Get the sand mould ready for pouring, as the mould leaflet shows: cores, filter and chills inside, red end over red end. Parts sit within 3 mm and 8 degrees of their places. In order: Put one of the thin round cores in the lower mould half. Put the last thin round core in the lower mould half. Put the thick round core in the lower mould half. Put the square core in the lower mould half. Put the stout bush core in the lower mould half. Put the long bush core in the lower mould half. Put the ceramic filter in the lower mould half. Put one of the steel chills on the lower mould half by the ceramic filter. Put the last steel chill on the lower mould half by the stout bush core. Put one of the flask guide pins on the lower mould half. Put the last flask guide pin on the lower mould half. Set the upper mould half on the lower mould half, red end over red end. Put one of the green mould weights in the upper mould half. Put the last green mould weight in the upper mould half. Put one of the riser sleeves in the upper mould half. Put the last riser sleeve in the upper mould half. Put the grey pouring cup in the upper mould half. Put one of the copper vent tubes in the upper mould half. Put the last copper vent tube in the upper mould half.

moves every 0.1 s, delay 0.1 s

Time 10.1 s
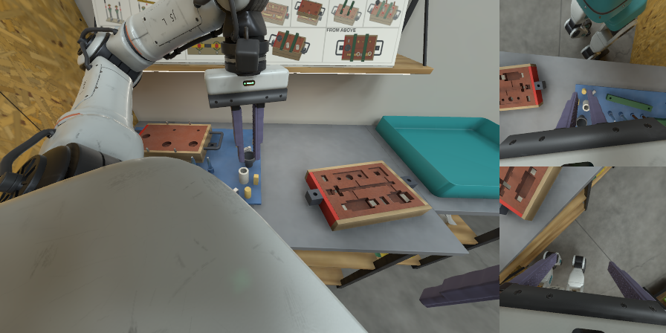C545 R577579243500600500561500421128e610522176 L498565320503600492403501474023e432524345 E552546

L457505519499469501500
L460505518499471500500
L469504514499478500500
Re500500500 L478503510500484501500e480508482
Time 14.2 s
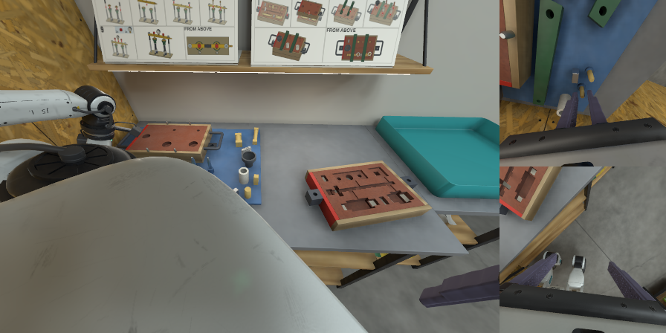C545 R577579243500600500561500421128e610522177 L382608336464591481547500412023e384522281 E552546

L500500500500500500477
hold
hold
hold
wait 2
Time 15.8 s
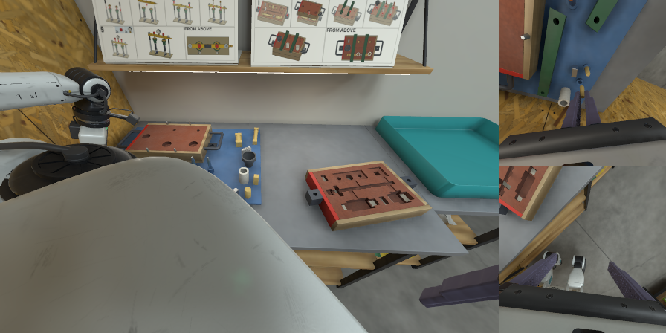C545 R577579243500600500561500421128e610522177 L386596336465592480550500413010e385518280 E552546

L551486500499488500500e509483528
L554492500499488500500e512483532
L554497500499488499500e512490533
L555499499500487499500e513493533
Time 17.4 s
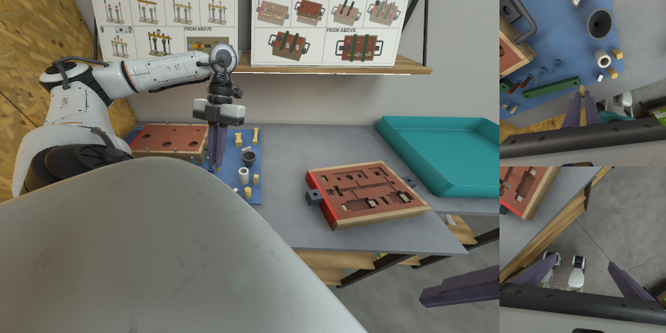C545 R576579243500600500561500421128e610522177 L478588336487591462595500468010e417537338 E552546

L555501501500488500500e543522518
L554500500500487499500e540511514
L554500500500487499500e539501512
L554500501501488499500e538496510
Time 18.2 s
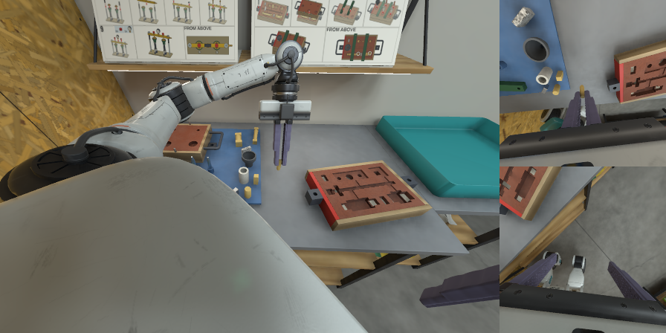C545 R576578243500600500561500421128e610521177 L526588337501591459600501504010e455548350 E552546

L555501502501488499500
L554502501501487499500
L554503502501487499500
L554504503501488499500
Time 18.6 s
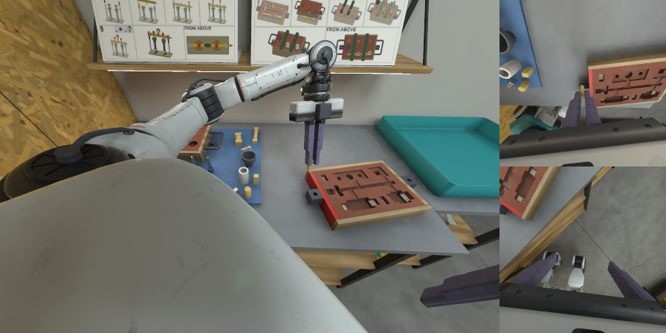C545 R576578243500600500561500421128e609521177 L550588337508591460597501522010e474548349 E552546

L552507502501489499500
L546509502501489499500
L530512502500492499500
L515514503
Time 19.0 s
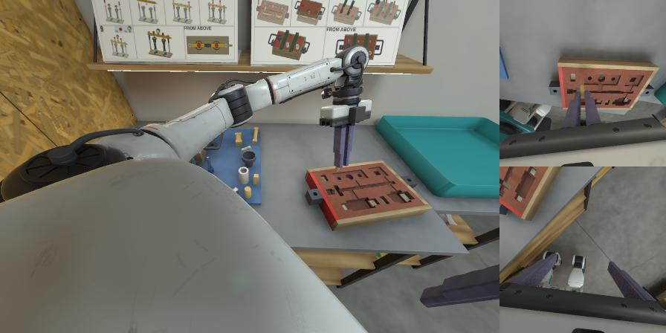C545 R576578243500600500561500421128e609521177 L572590338514591462592501538010e492546344 E552546

L505510503
L502504501501499499500
hold
hold
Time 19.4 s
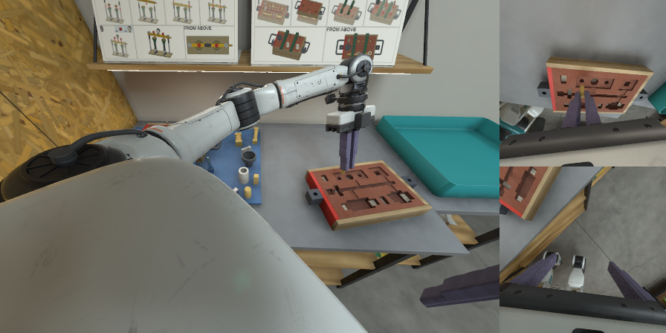C545 R576578243500600500561500421128e609521177 L577594338517591463591500541010e494547342 E552546

hold
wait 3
L500502500
L500504500
L500505501
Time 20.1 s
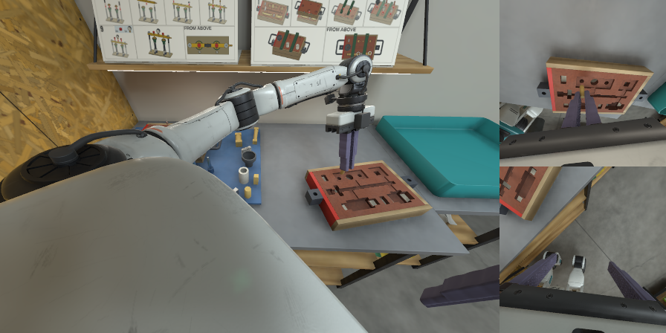C545 R576578243500600500561500421128e610522177 L576594338517591463591500542010e494548342 E552546

L500504501
L500504500
L501504500
L501505501
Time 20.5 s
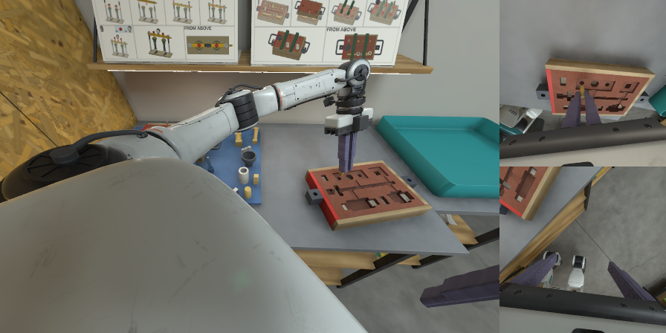C545 R576578243500600500561500421128e610522177 L576596339517591463591500542010e494548342 E552546

L500505500
L500505500
L500506500
L500506500
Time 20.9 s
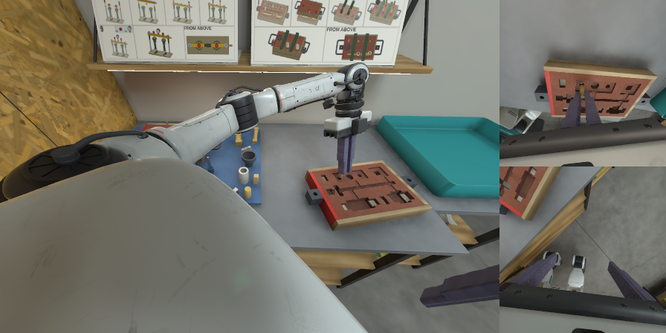C545 R576578243500600500561500421128e610521177 L577598339517591463591500542010e494549342 E552546

L500506500
L500505500
L500506500
L500506500
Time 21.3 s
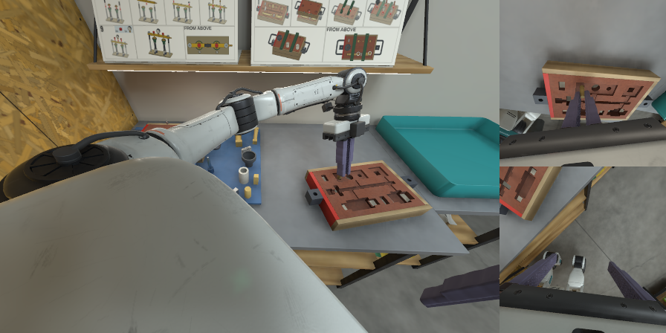C545 R576578243500600500561500421128e610522177 L577601339517591463591500542010e494551342 E552546

L499506501
L499505501
L500505501
hold
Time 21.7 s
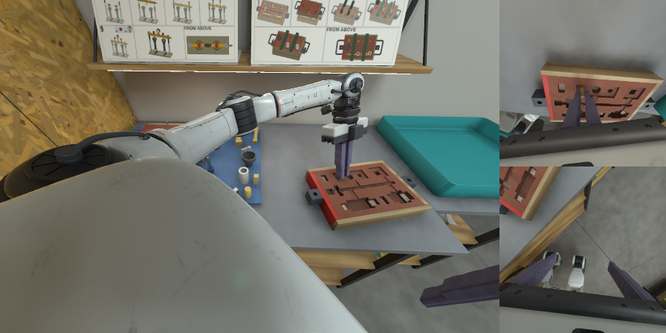C545 R576578243500600500561500421128e610522177 L577603339517591463591500542010e494552342 E552546

hold
hold
L500501501500500500510
hold
hold
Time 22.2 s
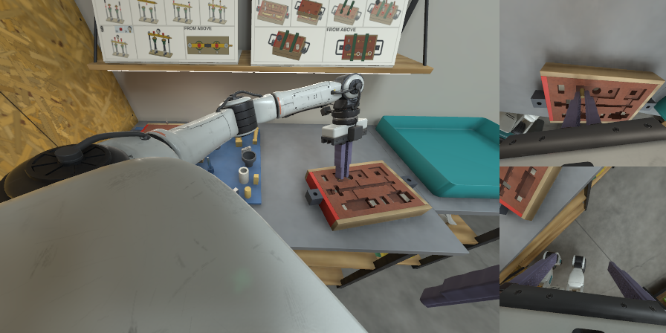C545 R576578243500600500561500421128e610522177 L577604339517591463591500542010e494552342 E552546

hold
L500500500
hold
L500495499
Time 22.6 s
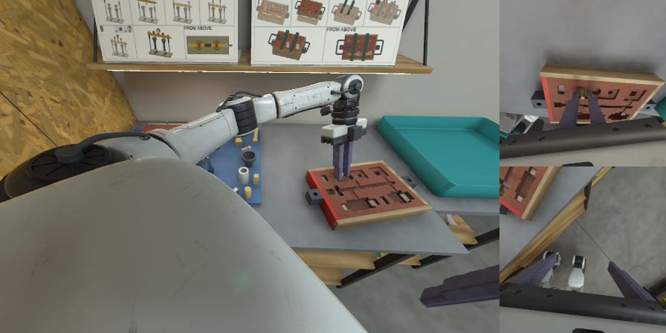C545 R576578243500600500561500421128e610522177 L577604339517591463591500542020e494552342 E552546

L499488498
L494481498500501500500
L486479498500502500500
L472482499500503500500
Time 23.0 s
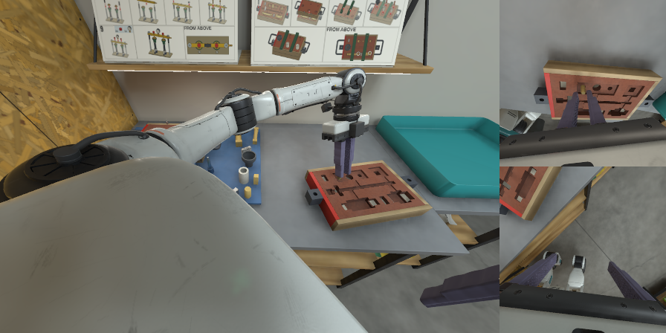C545 R576578243500600500561500421128e609521177 L575600338517591463591500541020e493550343 E552546

L457487499499505500500
L447492499499506500503
L443496499499507500500
L443498499499507501500
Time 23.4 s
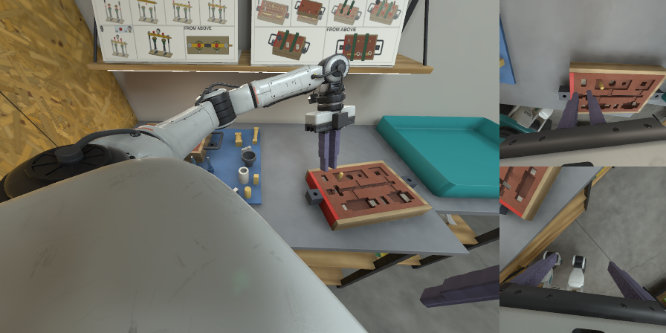C545 R576578243500600500561500421128e610522176 L559593338515591462594499535020e477550348 E552546

L443500498499508501500
L443500498499508501500
L443500499499507501500
L443500499499507501500
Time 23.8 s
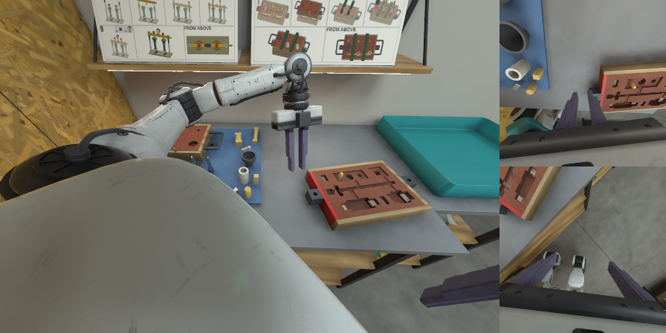C545 R576578243500600500561500421128e610522177 L534593337511591461597499525023e455550350 E552546

L442501499500507501500
L443500499500507500500
L443500498499508500500
L443500498499508501500
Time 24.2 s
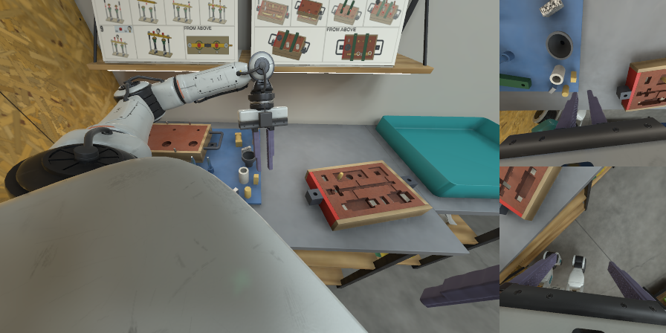C545 R576578243500600500561500421128e610522177 L509593337507592460599499516023e433545346 E552546

L443500499499507501500
L443500499499507501500
L443500499500507501500
L443500499500507500500
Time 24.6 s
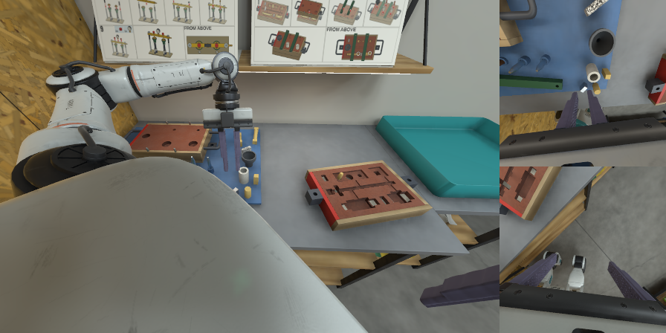C545 R576578243500600500561500421128e610522177 L484593336502591459600500505023e413534335 E552546

L443500499499507500500
L444501500500507501500e475480467
L444500500500507501500
L444500499500507501500
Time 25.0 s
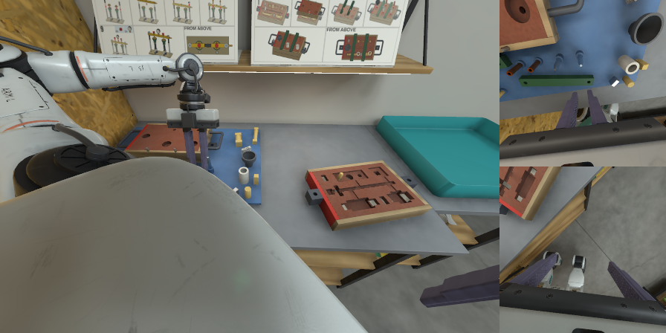C545 R576578243500600500561500421128e610522177 L459594336498591459600499495023e400523320 E552546

L443500499500507501500
L444500500500507501500
L444500500500507501500e489492472
L444500499500507501500e490494472
